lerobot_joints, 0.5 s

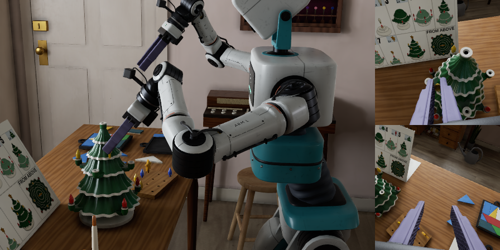R joints 88 56 -44 118 -100 102 41, 493 -239 393, 62 16 -77, 25 -97 0, 52. L joints 74 40 -62 122 -129 96 64, 530 142 235, 62 -7 -78, -9 -100 1, 12. Torso joints 315. Base. Camera 244 1419 689, 6 -96 -29, -100 -6 1
{"right_j1.pos": 87.8, "right_j2.pos": 55.5, "right_j3.pos": -43.8, "right_j4.pos": 117.9, "right_j5.pos": -99.7, "right_j6.pos": 101.6, "right_j7.pos": 41.2, "right_grip.pos": 40, "left_j1.pos": 73.6, "left_j2.pos": 40.5, "left_j3.pos": -61.6, "left_j4.pos": 121.6, "left_j5.pos": -128.5, "left_j6.pos": 95.6, "left_j7.pos": 63.6, "left_grip.pos": 9, "t1.pos": 314.8, "forward.pos": 0.0, "left.pos": 0.0, "turn_left.pos": 0.0}

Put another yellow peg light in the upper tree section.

{"right_j1.pos": 87.8, "right_j2.pos": 55.5, "right_j3.pos": -43.8, "right_j4.pos": 117.9, "right_j5.pos": -99.7, "right_j6.pos": 101.6, "right_j7.pos": 41.1, "right_grip.pos": 40, "left_j1.pos": 70.2, "left_j2.pos": 42.8, "left_j3.pos": -62.7, "left_j4.pos": 115.7, "left_j5.pos": -131.6, "left_j6.pos": 87.8, "left_j7.pos": 58.3, "left_grip.pos": 0, "t1.pos": 314.8, "forward.pos": -0.3, "left.pos": -0.1, "turn_left.pos": 0.0}
